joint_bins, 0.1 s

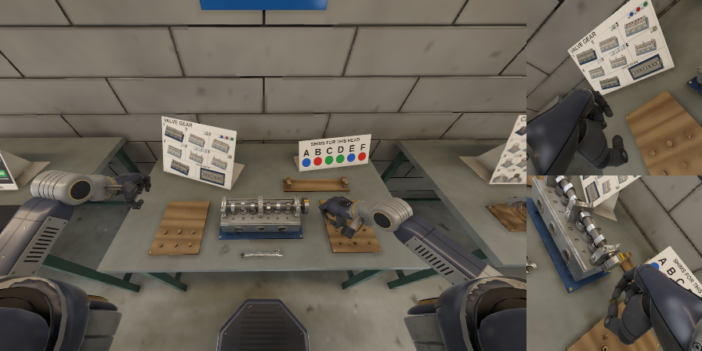R joints 88 62 -108 112 58 -49 -2, 411 -239 149, 0 0 -100, 85 52 0, 2, tips 18 34 106, 19 58 108, 6 45 63, -10 42 56, -22 41 51. L joints 93 63 -82 106 60 -68 9, 447 402 243, 0 0 -100, -100 -1 0, 20, tips 17 -22 106, 17 -72 108, 6 -43 74, -10 -40 66, -22 -39 60. Torso joints 684. Base. Head 0 49. Camera 110 0 743, 66 0 -75, 0 -100 0

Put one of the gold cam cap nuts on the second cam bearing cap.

112 127 135 132 121 120 144 0 128 128 128 128 128 128 128 128 128 128 128 128 128 128 128 128 128 129 128 128 128 128 55 128 128 128 128 128 128 128 128 128 128 128 128 128 128 128 127 128 128 128 128 128
